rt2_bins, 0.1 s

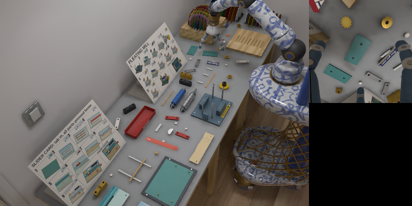R 555 -168 89, 0 1 -100, -27 96 1, 142, tips 0 -82 147, 71 41 147, -71 41 147. Base. Camera -68 1325 1290, 42 -54 -73, -84 -53 -9

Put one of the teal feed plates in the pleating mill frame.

0 127 127 129 128 128 114 0 128 132 129 127 127 129 129 127 129 128 128 128
